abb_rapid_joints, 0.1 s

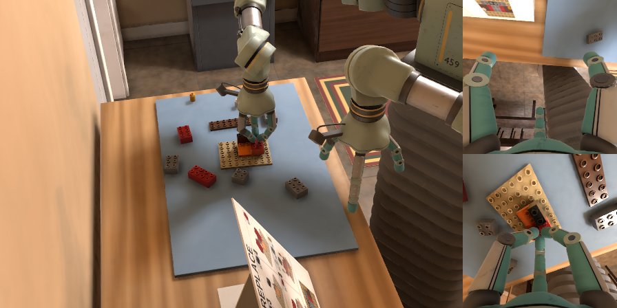R joints 78 72 -91 121 -130 98 28, 383 -372 61, 0 0 -100, -99 15 0, 5, tips 0 -10 146, 9 5 146, -9 5 146. L joints 100 12 -85 90 -121 120 -52, 482 -2 245, 0 0 -100, 0 -100 0, 142, tips 0 82 147, 71 -41 147, -71 -41 147. Torso joints 393. Base. Camera 1209 457 1066, -49 -55 -67, -72 69 -4
T_ROB_R: MoveAbsJ [78.0,72.5,-90.9,120.6,-129.7,97.5,27.6], vmax, fine, tool0;
T_ROB_R: g_MoveTo 4.8;
T_ROB_R: Set_thumb [0.0,-10.4,146.5];
T_ROB_R: Set_index [9.4,5.0,146.1];
T_ROB_R: Set_middle [-8.6,5.3,146.1];
T_ROB_L: MoveAbsJ [99.9,12.3,-84.5,90.5,-121.3,120.2,-51.6], vmax, fine, tool0;
T_ROB_L: g_MoveTo 142.1;
T_ROB_L: Set_thumb [0.0,82.0,146.6];
T_ROB_L: Set_index [71.1,-41.0,146.5];
T_ROB_L: Set_middle [-71.1,-41.0,146.5];
Set_torso [392.6];
Set_base [0.0,0.0,0.0];

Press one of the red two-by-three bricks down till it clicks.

T_ROB_R: MoveAbsJ [77.5,72.4,-91.0,120.4,-129.8,96.9,27.8], vmax, fine, tool0;
T_ROB_R: g_MoveTo 0.0;
T_ROB_R: Set_thumb [0.0,-5.4,146.5];
T_ROB_R: Set_index [6.7,3.6,146.4];
T_ROB_R: Set_middle [-5.9,2.9,146.5];
